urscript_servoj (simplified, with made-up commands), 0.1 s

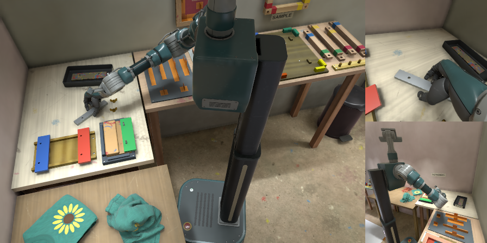R joints 32 37 -58 90 8 -57 99, 596 -139 15, 22 32 -92, 84 -55 1, 22, tips 16 21 125, 15 71 126, 6 43 74, -9 40 66, -21 39 60. Torso joints 836. Base. Camera 60 687 1005, 9 -63 -77, -99 -12 -1
servoj([0.5577, 0.6476, -1.0133, 1.5679, 0.1437, -0.9889, 1.7210])
rq_move(197)
set_thumb([0.016, 0.021, 0.125])
set_index([0.015, 0.071, 0.126])
set_middle([0.006, 0.043, 0.074])
set_ring([-0.009, 0.040, 0.066])
set_little([-0.021, 0.039, 0.060])
set_torso([0.836])
set_base([0.000, 0.000, 0.0000])

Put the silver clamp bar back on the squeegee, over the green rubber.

servoj([0.5567, 0.6456, -1.0140, 1.5642, 0.1368, -0.9883, 1.7237])
rq_move(245)
set_thumb([0.015, 0.025, 0.125])
set_index([0.015, 0.065, 0.126])
set_ring([-0.009, 0.040, 0.067])
set_base([0.000, 0.000, 0.0005])
